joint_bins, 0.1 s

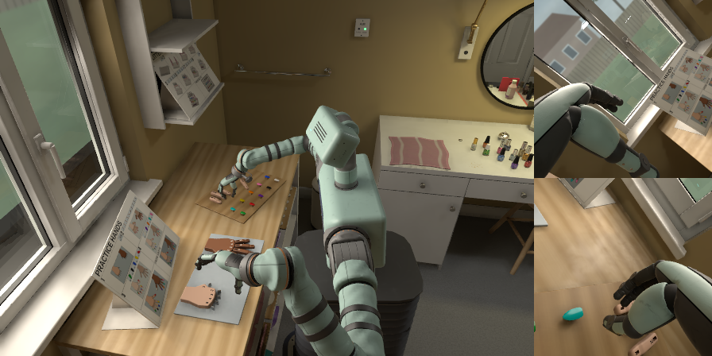R joints 9 74 -14 103 76 -55 32, 466 -435 858, 0 1 -100, 99 11 0, 23, tips 12 21 104, 18 57 105, 4 57 105. L joints -3 83 62 123 131 -90 37, 355 363 1250, 38 -18 -91, -82 38 -42, 81, tips 13 10 103, 18 -89 104, 3 -90 105. Torso joints 252. Base. Camera 208 946 1930, 5 -82 -58, -100 -4 -3

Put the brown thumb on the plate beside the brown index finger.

130 128 129 116 128 129 129 71 128 128 128 128 128 128 128 128 128 128 128 128 128 128 128 128 255 128 128 128 128 128 128 128 128 128 128 128 128 128
